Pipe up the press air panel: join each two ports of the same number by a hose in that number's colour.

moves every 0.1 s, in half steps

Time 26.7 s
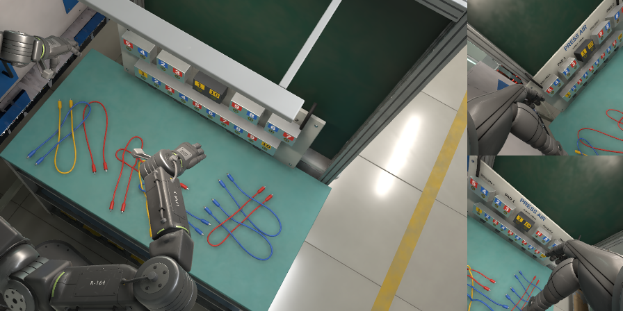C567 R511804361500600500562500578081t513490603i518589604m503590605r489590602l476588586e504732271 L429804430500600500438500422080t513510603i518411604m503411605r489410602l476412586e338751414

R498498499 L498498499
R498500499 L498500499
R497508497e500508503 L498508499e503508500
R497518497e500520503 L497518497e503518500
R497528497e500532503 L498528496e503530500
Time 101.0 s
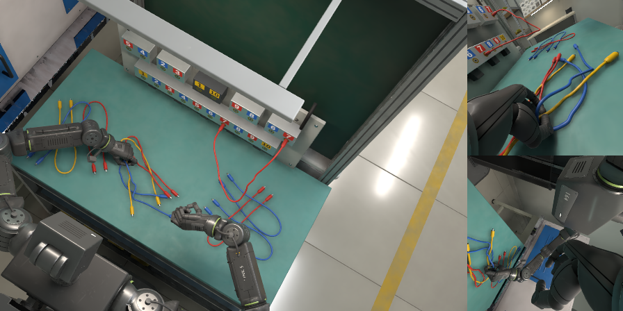C567 R514862347462540583409500458014t514521590i514558592m505537562r492534556l482532550e565848250 L463925402507598479400507500000t515463589i515449590m505462552r492464547l482465542e370868388

Lt501492496i501509497m500500501r500500501l500500501
Lt499508506i499496505m500501505r500502502l501501503
Lt498525509i498480509m500501507r500502505l501502506
Lt498531508i498475508m500499506r500502507l500501504
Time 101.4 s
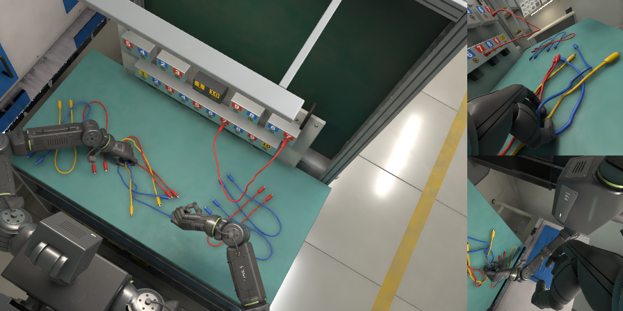C567 R514862347462540583409500458014t514521590i514558592m505537562r492534556l482532550e565848250 L464925402507598479400507500011t515474595i513438598m505463558r492466550l482467546e370868388

Lt497532504i499479504m500500507l500501502
Lt497531500l500500501
Lt497527499i500497500m500501502r500500502l500500501
Lt497522498
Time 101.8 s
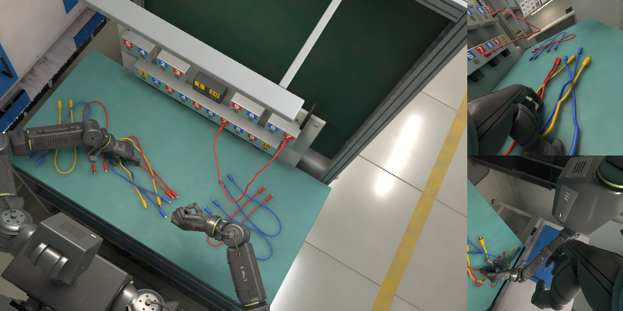C567 R514862347462540583409500458014t514521590i514558592m505537562r492534556l482532550e565848250 L464924402506598479400506500045t515501597i513423599m505463563r492466555l482467548e370868388

Lt497515498l500500501
Ll501500502
Lt499504499
Lt500501500
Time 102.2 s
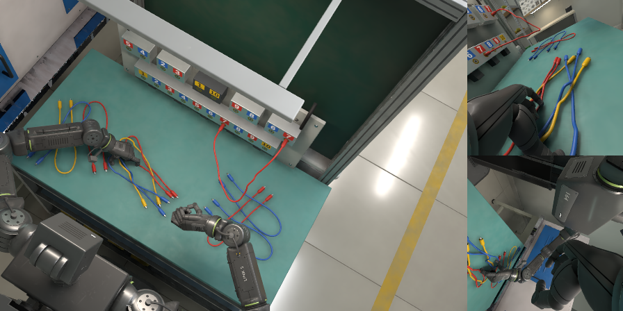C567 R514862347462540583409500458014t514521590i514558592m505537562r492534556l482532550e565848250 L464924402505598479400506500053t512509597i513423599m505464562r492466556l482467550e370868388

Lt501499500
Lt501496500
Lt501494501
Lt500493501
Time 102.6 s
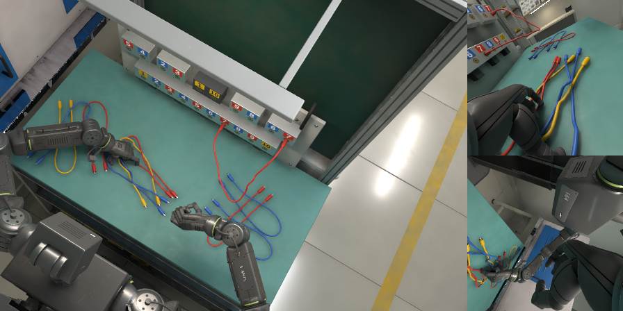C567 R514862347462540583409500458014t514521590i514558592m505537562r492534556l482532550e565848250 L463924402505598479400505500050t514507597i513423599m505464562r492466556l483467550e370868388

Lt499491501
L501508496t498491501
Lt497492501
hold
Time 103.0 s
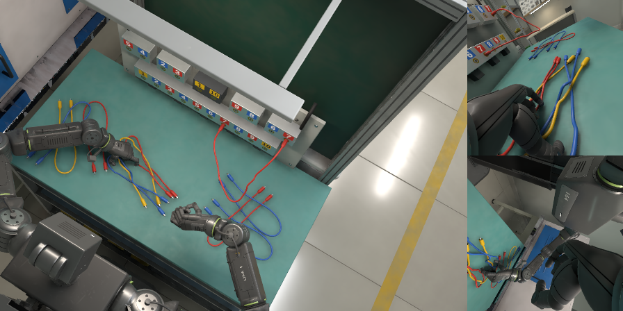C567 R514862347462540583409500458014t514521590i514558592m505537562r492534556l482532550e565848250 L463924402505598479400505500043t514499598i513423599m505464562r492466556l483467550e370868388

L501500496t496497501e499496502
L500486497t496498501
L500468494t496499501
L493452489t499500501
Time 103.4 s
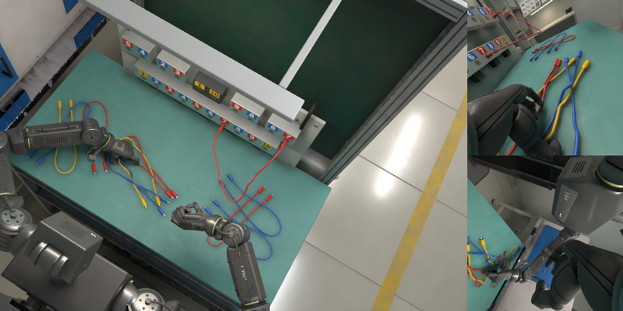C567 R514862348462540583409500458014t514521590i514558592m505537562r492534556l482532550e565848250 L464921402506598479400506500041t510497599i513423599m505464562r492466556l483467550e369866388

L482448469t502500500
L467454443
L457456427
L455446423
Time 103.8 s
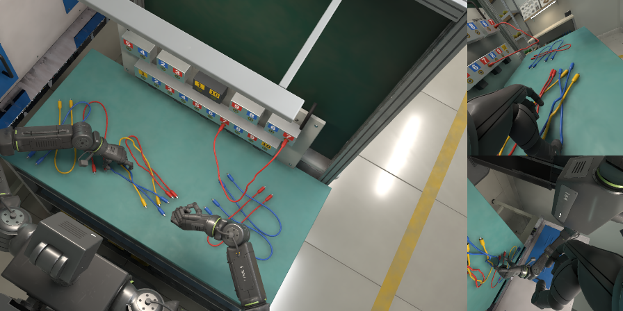C567 R514862347462540583409500458014t514521590i514558592m505537562r492534556l482532550e565848250 L458913393507598480400507500041t512497599i513423599m505464562r492466556l483467550e362862386

L463428435
L473410451
L481408466
L487414478
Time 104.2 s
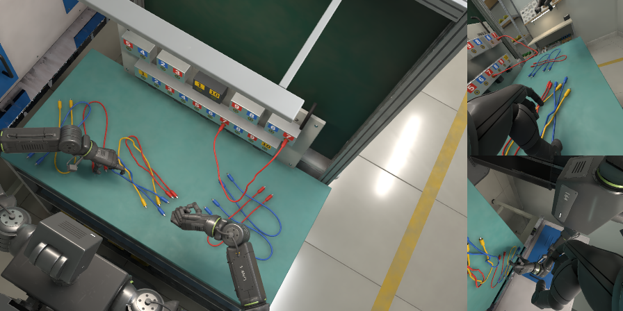C567 R514862347461540583409500458014t514521590i514558592m505537562r492534556l482532550e565848250 L454898384507598480400507500041t513497599i513423599m505464562r492466556l483467550e355856383

L492438485
hold
hold
hold
hold
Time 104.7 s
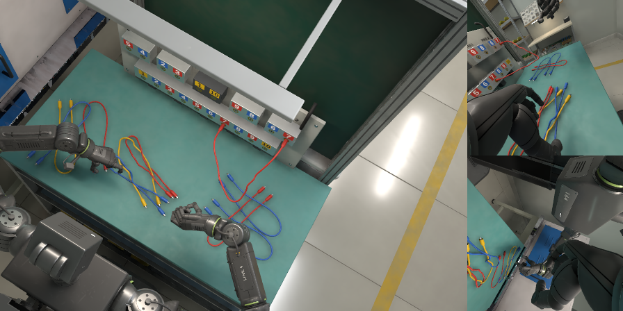C567 R514862347462540583409500458014t514521590i514558592m505537562r492534556l482532550e565848250 L453892383507598479400507500041t513497599i513423599m505464562r492466556l483467550e354853382

hold
hold
L501498498
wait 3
L497516519502510501500t500498497i500504496
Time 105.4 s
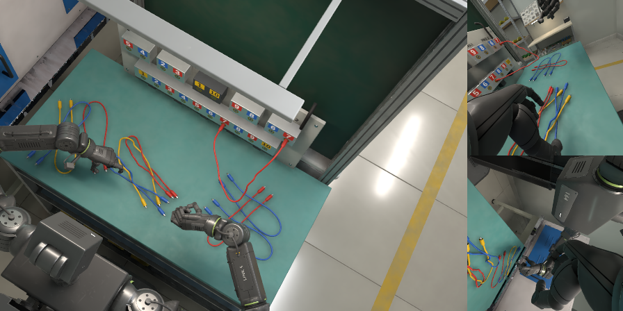C567 R514862347462540583409500458014t514521590i514558592m505537562r492534556l482532550e565848250 L453892383507598479400507500041t513497599i513423599m505464562r492466556l483467550e354853383

L495534540503520503500t500492492i500509492e517508511
L493556567505534504500t501489493i501512493
L492570584506542505500t501490495i501511496
L491580594505546507500t501490498i501509499
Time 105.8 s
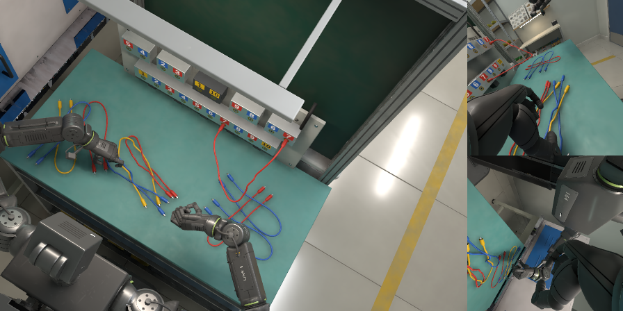C567 R514862347462540583409500458014t514521590i514558592m505537562r492534556l482532550e565848250 L452900393501598480402505517025t513487591i514436592m505464562r492466556l483467550e359856385

L491580594505546507500t500496499
L491568582506540505500t500498500i500504500
L495552561505532504500
L496530536505520504500t500499500
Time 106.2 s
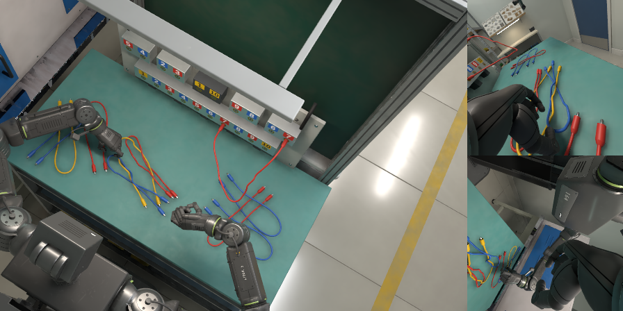C567 R514862347462540583409500458014t514521590i514558592m505537562r492534556l482532550e565848250 L451913408494598483409502540017t513483591i514442592m505464562r492466556l483467550e370862390

Lt501497500
Lt500499499i500503499
Lt500494498i501507497m500500498r500500498l500500498
Lt500499499i500501499m500499500r499500500l500501500
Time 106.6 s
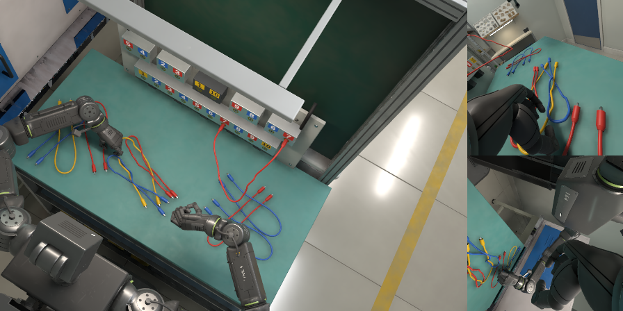C567 R514862347462540583409500458014t514521590i514558592m505537562r492534556l482532550e565848250 L451915410492598484410500544013t514480590i515445591m505464562r492466555l483467550e372863391

L498500499501502498500t501499501i500497501m500500501
L498510493501510498500r500500501l500500501
L496522486500518500500t500500501
L495534481500526500500e519506505
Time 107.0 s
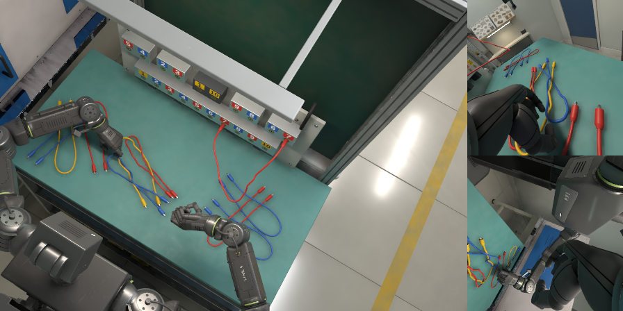C567 R514862347462540583409500458014t514521590i514558592m505537562r492534556l482532550e565848250 L450916409492598485413500549013t514479591i515442592m505464563r492467556l482467550e373864391

L495538481500526500500e518498507
L496538483500520500500
L498534490
L498522496
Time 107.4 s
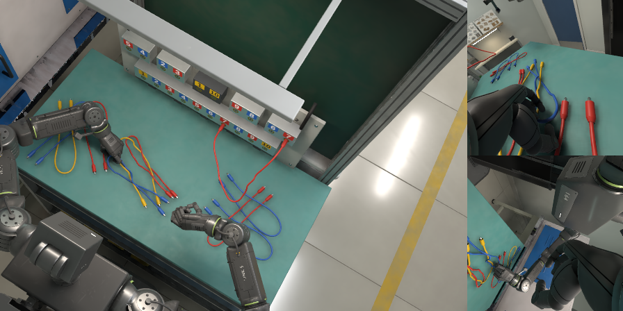C567 R514862347462540583409500458014t514521590i514558592m505537562r492534556l482532550e565848250 L450923407490598486419500559013t514479591i515442592m505464563r492467556l482467550e376864391

hold
hold
hold
hold
Lt500495500i500505500
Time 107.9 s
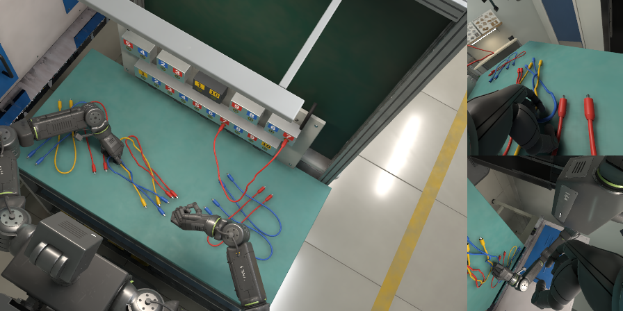C567 R514862347462540583409500458014t514521590i514558592m505537562r492534556l482532550e565848250 L450924407490598486419500559013t514479591i515442592m505464563r492467556l482467550e376865391

hold
Li500505500
Li501505500
Li501505500
